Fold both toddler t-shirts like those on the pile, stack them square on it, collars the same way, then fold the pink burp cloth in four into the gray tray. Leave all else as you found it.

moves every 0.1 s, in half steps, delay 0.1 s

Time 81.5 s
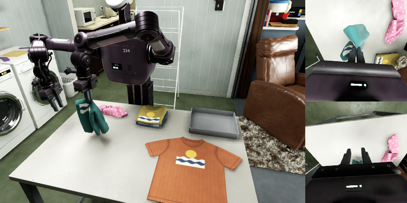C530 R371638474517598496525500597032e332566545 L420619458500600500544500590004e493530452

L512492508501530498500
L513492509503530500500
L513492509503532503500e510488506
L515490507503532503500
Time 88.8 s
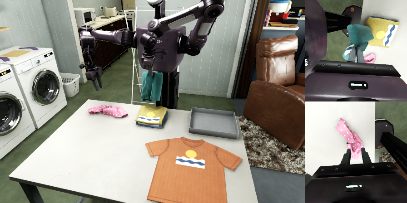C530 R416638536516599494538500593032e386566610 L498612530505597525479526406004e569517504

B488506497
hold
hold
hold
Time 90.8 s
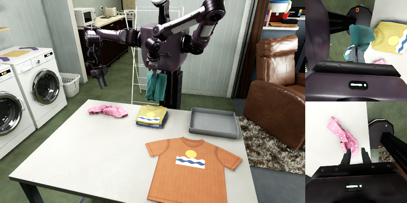C530 R418638538516598494538500592032e389566613 L501620539508593535479536409004e568522500

L505520504510502498500
L501520496508500499500
L499518492
L499516483503500500500
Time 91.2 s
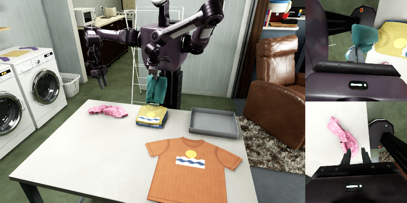C530 R418638538516598494538500592032e389566613 L501625539509591541478542412004e566526497

L498514477
L497514473503500500500
L495514475503500500500
L495512475503500500500
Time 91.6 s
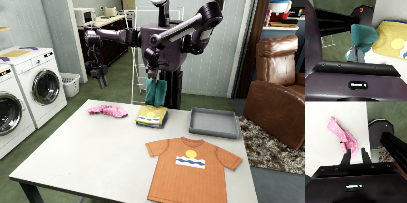C530 R418638538516598494538500592032e389566614 L500628534509590543479544413004e564527495

L497512476503500500500e487502499
L498512475504500498500
L497510476504500498500
L497510476506500500500
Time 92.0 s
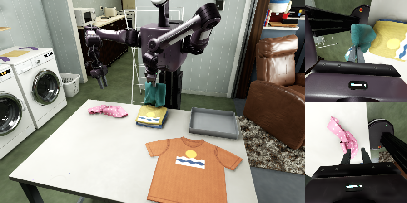C530 R418638538516598494538500592032e389567614 L499631527511588545479547414004e561528495

L497512473
L497512473503500500500
L497514476504500498500
L497516476506500500500
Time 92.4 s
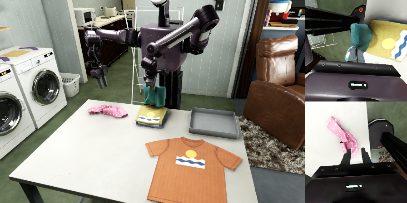C530 R418638538516598494538500592032e389567614 L498634522511587548479549415004e559530493

L497518473e485520487
L497520473503500500500e485528484
L497520473504500498500e482528484
L497522473506500500500e481528486
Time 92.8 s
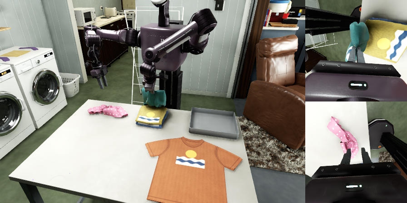C530 R418638538516598494538500592032e389566614 L496638516511585551480552417004e556535490

L495522472506500500500e481532486
L495524472506500500500e479532487
L495526472506500500500e476532488
L498526472504500498500e476534488
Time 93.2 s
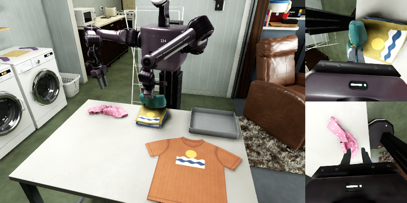C530 R418638538516598494538500592032e389566614 L495644510512583555480556420004e552542487

L497526473504500498500e474532491
L495526475506500500500e474532493
L495524475506500500500e474534493
L497524473e474530496
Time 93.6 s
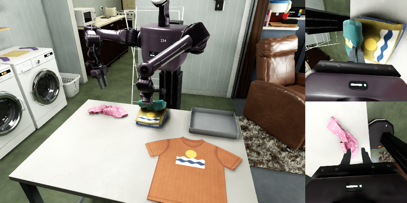C530 R418638538516598494538500592032e389567614 L493650504513580558481560422004e548549485

L498524475503500500500e473530498
L498524477504500498500e474534496
L497522479504500498500
L497522479504500498500
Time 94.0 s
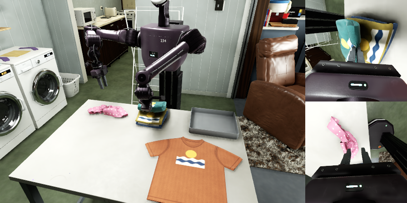C530 R418638538516598494538500592032e389566614 L492655498514578561482562424004e543555485

L497522479504500501500
L497520482504500501500
L499516483503500500500
L499512486503500500500
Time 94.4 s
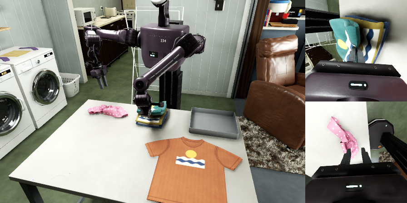C530 R418638538516598494538500592032e389566614 L491660493514576563482565426004e537559486

L501510490503500500500
L501508493
L502506494501500498500
L503502497
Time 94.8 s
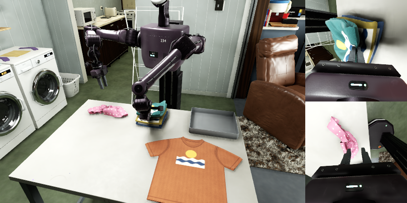C530 R418638538516598494538500592032e389566614 L491662491514575565482566427004e535561486

hold
hold
hold
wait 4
L503500497
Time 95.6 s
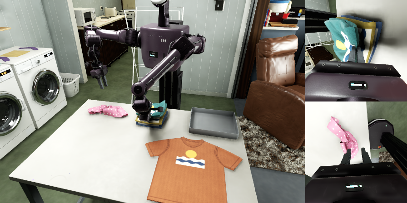C530 R418638538516598494538500592032e389566614 L491662490515574565482567428004e534562486

L502500491
L502500491
L502500491
L502500491500498500500
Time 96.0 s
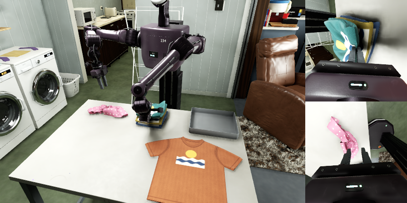C530 R418638538516598494538500592032e389566614 L490663488515574565482567428004e533562487

L502500491
L504500490
L504500490
L502500491
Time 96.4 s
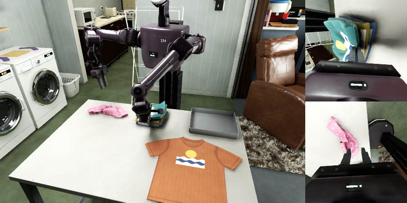C530 R418638538516598494538500592032e389566614 L490663486514574565483567428004e532563487

L502500491
hold
hold
hold
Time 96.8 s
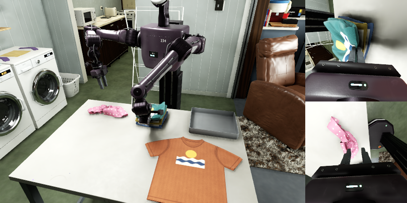C530 R418638538516598494538500592032e389566614 L490663485514574565483567428004e531563488

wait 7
L503496505500500500510
L503492508500500500522
L505490510
L506490508500500500526
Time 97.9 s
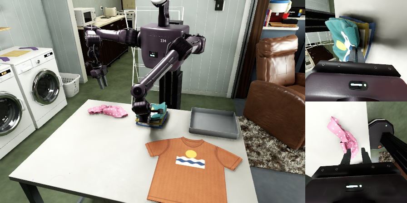C530 R418638538516598494538500592032e389566614 L491661486514574565483567428013e532562487

L505492504
L501494496500500500512
L498496487e480516504
L500498479e465538512
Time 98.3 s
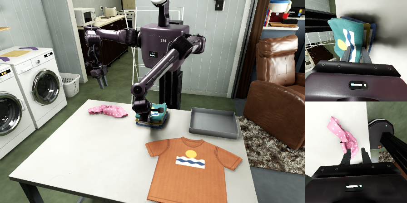C530 R418638538516598494538500592032e389566614 L490661484515574565483567428032e531562488

L499496480499500502500e455554519
L496490478493500502500
L497484473485500503500
L509474468478500504500e534466485
